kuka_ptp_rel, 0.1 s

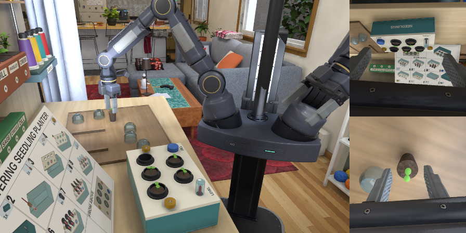R joints 76 16 1 95 -6 50 -45, 154 -626 930, 0 0 -100, 47 88 0, 48. L joints -2 -2 8 118 23 47 -72, 386 86 1123, 28 -62 -74, 91 40 0, 110. Torso joints 528. Base. Camera 1045 -21 1364, -86 -29 -41, -33 94 2

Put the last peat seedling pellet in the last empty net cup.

R: PTP_REL {A1 0.10, A2 0.20, A3 -0.03, A4 -0.03, A5 0.05, A6 -0.19, A7 -0.14}
